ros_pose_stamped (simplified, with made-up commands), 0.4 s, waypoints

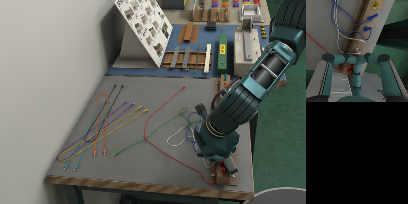R 316 252 34, -24 -33 -91, -97 13 20, 1, tips 0 -9 136, 6 3 136, -9 5 136. Base. Camera 349 978 677, 16 -83 -54, -99 -16 -6
pose: {position: {x: 0.3158, y: 0.2524, z: 0.0341}, orientation: {x: 0.657, y: -0.724, z: 0.043, w: 0.203}}
gripper: {position: 0.0007}
thumb: {thumb_x: 0.0000, thumb_y: -0.0089, thumb_z: 0.1360}
index: {index_x: 0.0058, index_y: 0.0034, index_z: 0.1360}
middle: {middle_x: -0.0089, middle_y: 0.0051, middle_z: 0.1359}
base: {forward: 0.0000, left: 0.0000, turn_left: 0.000}

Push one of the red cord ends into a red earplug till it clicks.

pose: {position: {x: 0.3156, y: 0.2533, z: 0.0248}, orientation: {x: 0.657, y: -0.725, z: 0.043, w: 0.202}}
gripper: {position: 0.0000}
thumb: {thumb_x: 0.0000, thumb_y: -0.0029, thumb_z: 0.1320}
index: {index_x: 0.0007, index_y: 0.0003, index_z: 0.1309}
middle: {middle_x: -0.0009, middle_y: 0.0001, middle_z: 0.1299}
